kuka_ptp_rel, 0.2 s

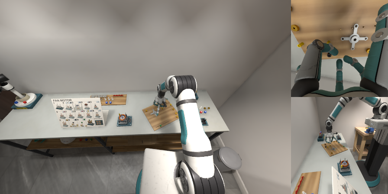R joints -12 59 82 0 39 -53, 655 129 939, 0 0 -100, 42 91 0, 21, tips 0 -19 133, 113 -36 129, 11 15 132, -11 15 132, -113 -37 129. Torso joints 866. Base. Camera 21 197 1808, 64 8 -76, 12 -99 0

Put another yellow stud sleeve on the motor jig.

PTP_REL {A1 3.01, A2 3.35, A3 -2.92, A4 0.40, A5 -0.53, A6 -2.30}
GRIP(21.1)
